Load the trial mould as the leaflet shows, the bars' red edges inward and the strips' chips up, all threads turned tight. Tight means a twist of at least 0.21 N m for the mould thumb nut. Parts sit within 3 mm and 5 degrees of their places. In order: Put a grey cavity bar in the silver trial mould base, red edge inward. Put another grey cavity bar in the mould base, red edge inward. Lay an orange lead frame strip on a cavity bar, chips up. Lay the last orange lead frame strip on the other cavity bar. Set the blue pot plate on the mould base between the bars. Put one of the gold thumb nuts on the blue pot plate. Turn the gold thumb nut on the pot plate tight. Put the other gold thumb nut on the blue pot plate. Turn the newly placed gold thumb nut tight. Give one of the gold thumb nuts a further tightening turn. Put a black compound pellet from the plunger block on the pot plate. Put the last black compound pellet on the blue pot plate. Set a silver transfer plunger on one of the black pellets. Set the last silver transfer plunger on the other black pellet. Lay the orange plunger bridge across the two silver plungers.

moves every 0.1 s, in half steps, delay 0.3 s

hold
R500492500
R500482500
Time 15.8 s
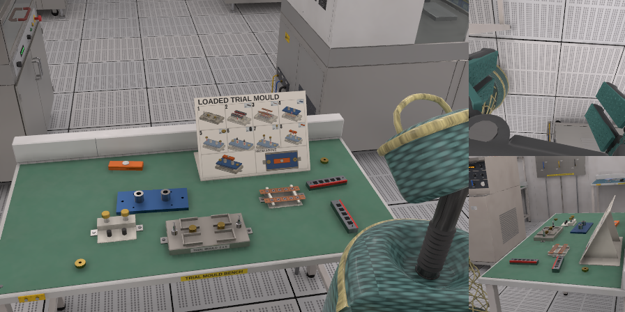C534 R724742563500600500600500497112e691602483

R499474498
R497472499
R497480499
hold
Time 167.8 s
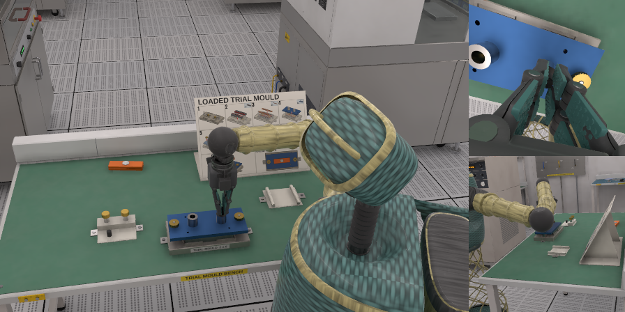C534 R493752553500600501598500520009e596721608

R500514500e507496500
R500508500
hold
hold
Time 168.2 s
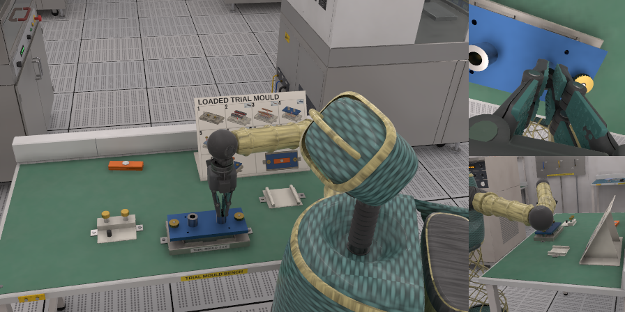C534 R493754553500600501598500520009e597719608

R499500498500500500515
hold
hold
R500498500
hold
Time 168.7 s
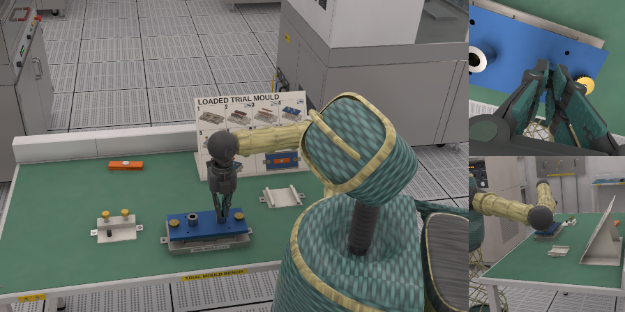C534 R493755553500600501598500520010e597719608

R500490500
R499478498e497486502
R501462497e495474503
R501450497
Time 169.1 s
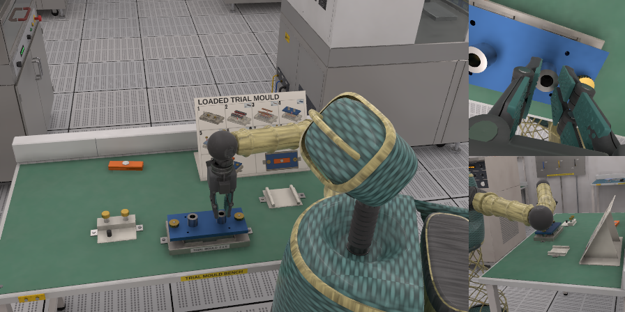C534 R493755553500600501598500520024e597719608

R499442498
R498440501
R500452500
R501466497
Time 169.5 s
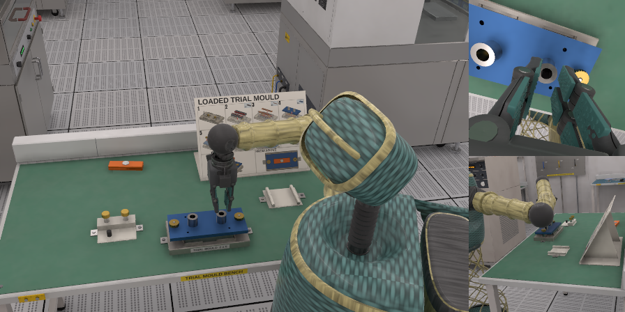C534 R493747553500600501598500520024e596715609

R501484497
R499494498
hold
hold
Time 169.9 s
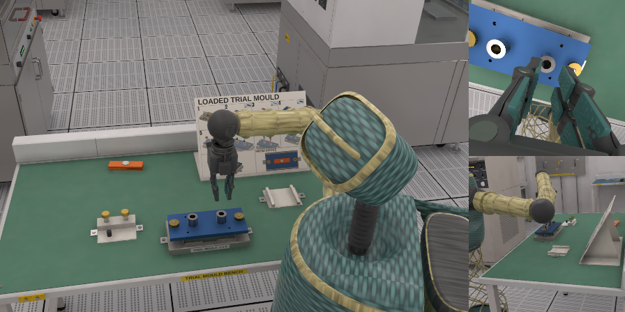C534 R493737553500600501598500520024e594711610

B500500499
B502500490
B506500474
R503500501 B510500457
B512499444
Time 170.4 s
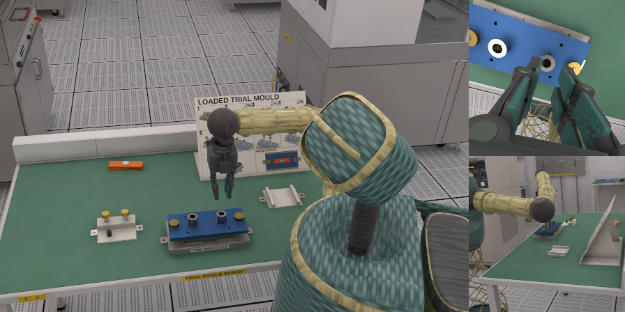C534 R493736553500600501598500520024e594711610

R503500501 B513499437
B514499437
B513499442
B510500453
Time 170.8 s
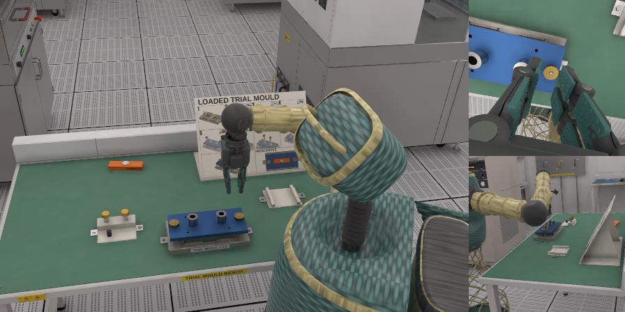C534 R505737562500600501600500509024e612711607

B506500470
R499498498 B503500487
R493498497
hold
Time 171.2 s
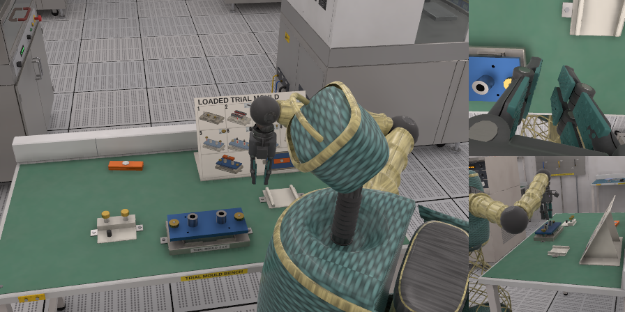C534 R525737573500600501600500492024e637712599

hold
hold
hold
hold
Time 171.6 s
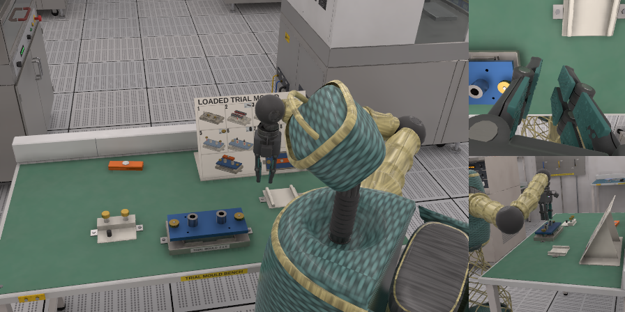C534 R527736574500600501599500490024e640710598

R484502494500496500500
R464506490500492500500
R439510485500482500500
R419512480500474500500
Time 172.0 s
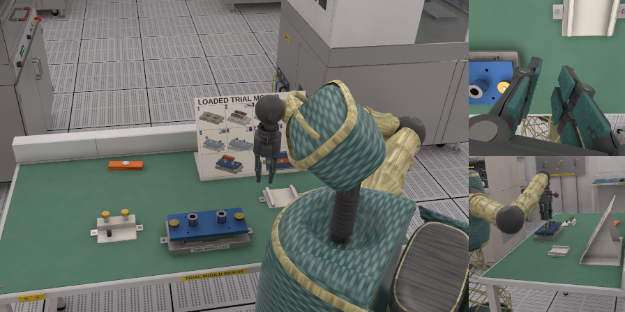C534 R527736574500600501599500490024e640711598

R407512476500468500500
R401514475501464502500
R399516476499460503500
R398516474499456503500e381412510
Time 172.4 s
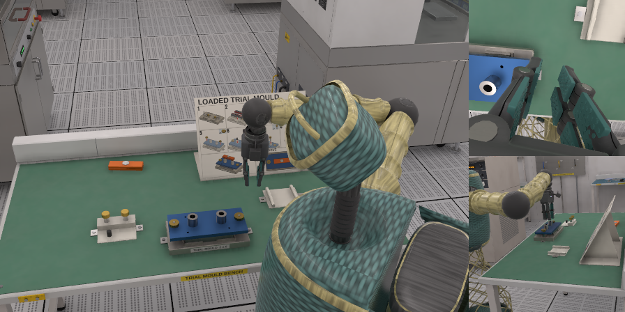C534 R515739572500600501600500502024e630693603

R397516476499452503500e378428505
R396516474499450503500e377442501
R396516474498450501500e381454498
R397516473498448501500e380466494
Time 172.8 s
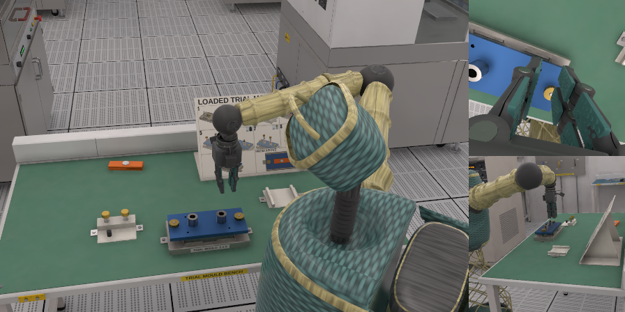C534 R494742567501600501595499531024e605669606

R397516476499448503500e385476491
R397516476499448503500e388486488
R396516474499446503500e389494486
R396516474499446503500e392500483
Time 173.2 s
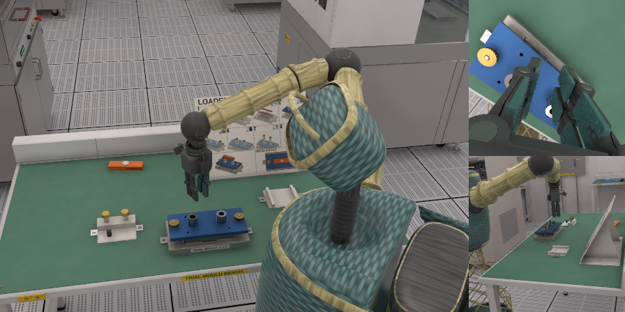C534 R472746562501600501577499563024e578657606

R396514474499448503500e396504481
R397516476499450503500e398510477
R397518476499452503500e401516475
R397518476499454503500e404518473
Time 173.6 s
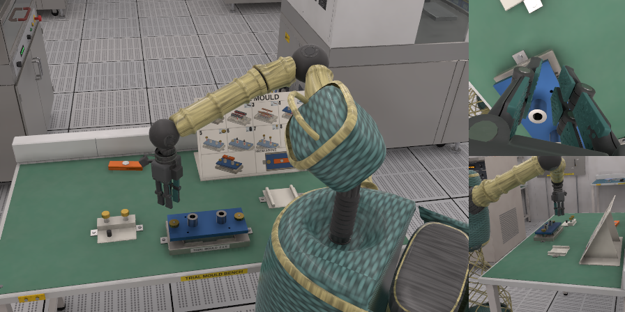C534 R450749557501600500547499588024e554655603

R398524474499456503500e405524470
R401532475499458503500e407532469
R413544479501464502500e416538472
R427552484501470502500
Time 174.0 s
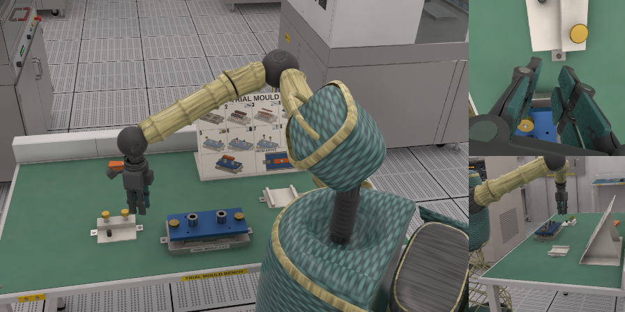C534 R428753552501600500513500599024e532658598

R453550491499478503500
R478542496499486503500
R494522499
R500508500
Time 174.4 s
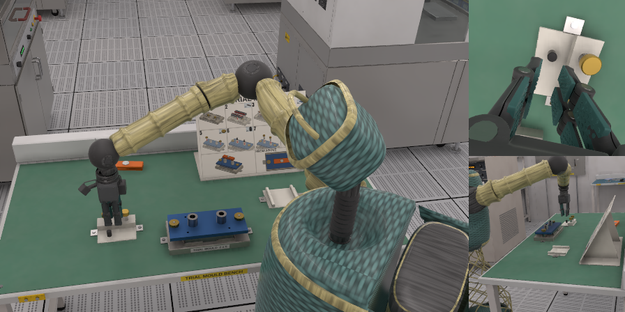C534 R409762547501600500486500599024e513665591

R500500500500500500500
hold
hold
R499506503
